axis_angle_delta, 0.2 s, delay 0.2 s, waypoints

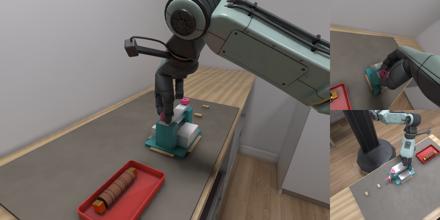R 718 16 127, -1 0 -100, 58 -82 0, 30, tips 19 31 148, 31 80 149, 8 81 149, -13 52 67. Camera 521 415 334, 41 -82 -41, -89 -46 2

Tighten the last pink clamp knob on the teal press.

rotation: 0.00 -0.01 1.00 35.9; gripper: 3.1; thumb: 0.0 -0.1 0.0; index: 0.0 0.2 0.0; middle: 0.0 0.0 0.0; ring: 0.0 -0.2 0.9
